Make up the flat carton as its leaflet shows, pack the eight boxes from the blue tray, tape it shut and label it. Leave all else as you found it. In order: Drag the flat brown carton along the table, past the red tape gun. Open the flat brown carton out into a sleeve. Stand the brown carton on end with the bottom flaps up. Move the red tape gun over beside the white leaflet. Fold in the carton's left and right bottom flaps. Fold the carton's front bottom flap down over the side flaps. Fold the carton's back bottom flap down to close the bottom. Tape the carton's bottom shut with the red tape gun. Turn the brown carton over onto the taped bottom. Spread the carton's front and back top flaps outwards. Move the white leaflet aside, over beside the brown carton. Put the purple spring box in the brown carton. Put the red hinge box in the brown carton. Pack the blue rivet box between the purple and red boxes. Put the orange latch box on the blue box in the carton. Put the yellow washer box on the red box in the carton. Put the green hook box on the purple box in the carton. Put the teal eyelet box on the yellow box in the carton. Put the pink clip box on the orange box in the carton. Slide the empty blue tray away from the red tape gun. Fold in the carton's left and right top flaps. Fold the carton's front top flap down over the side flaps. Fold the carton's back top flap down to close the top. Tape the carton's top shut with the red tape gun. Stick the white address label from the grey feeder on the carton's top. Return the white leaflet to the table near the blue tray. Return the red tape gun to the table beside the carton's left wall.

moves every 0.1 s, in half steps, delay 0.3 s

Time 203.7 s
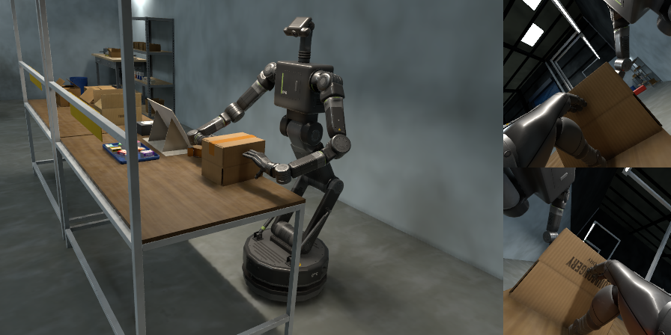C519 R465650762552557437536418455096t515488623i521604625m504603626r487607622l472603603e483614844 L509650708448558563538582456096t515512623i521396624m504398626r487393622l472396602e606619695

R521452502526500469500 L505452518526502469500i499503501m500489498
R521460502527500467500m499511498e496486528 L503460517526502469500i499504501m500488498e511480481
R521466502527502467500m500512498e496486528 L503466517526502469500m500487498
R521470502526500469500i500505498m500513498e496488524 L504470515524504468500i500499500m500486498
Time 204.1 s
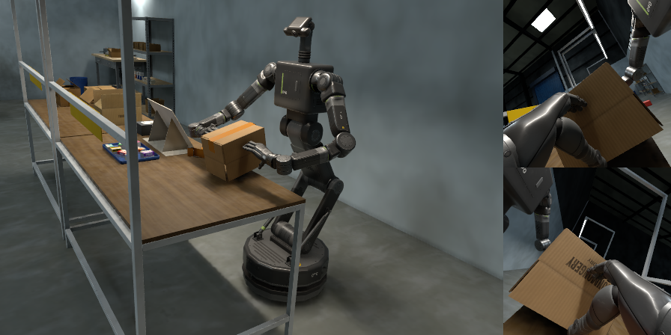C519 R467638763561556444522420444096t515488623i521605624m504602626r487607622l472603603e482612852 L511638709458556572551580468096t515512623i521396625m504398626r487393622l472396602e610616691

R521474502526500469500m500514497e498490521 L506474516524504468500i501496499m500485498
R521478502526500469500e498490518 L504478515524504468500i501495499
R519482501527500467500m500514497 L503480517526504469500m500484498
R519484501525500466500i499502499m500514498e506500513 L502484516527504467500m500484497
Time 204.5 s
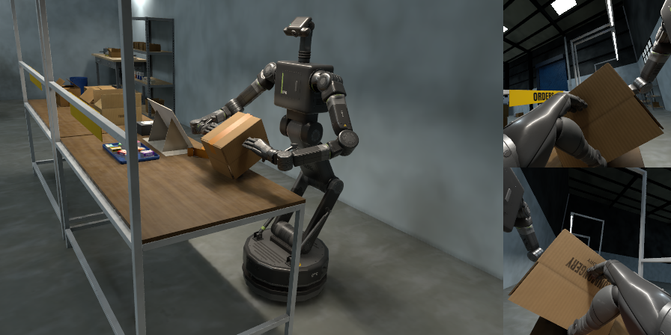C519 R470632765573549452503428431096t515488623i522606624m504603626r487607622l472603603e482610857 L513632711469549581567572482096t515512623i520398625m504398625r487394622l472396602e613612688

R518486498524500468500e509506508 L502486516524504468500e501498496
R518488498526500469500i499500500m500514498e506504509 L500488514524504468500m500484497e499504502
R517490497526498469500i500499500e502496508 L500490514524504468500
R517492497524498468500m499515498 L500492514524504468500
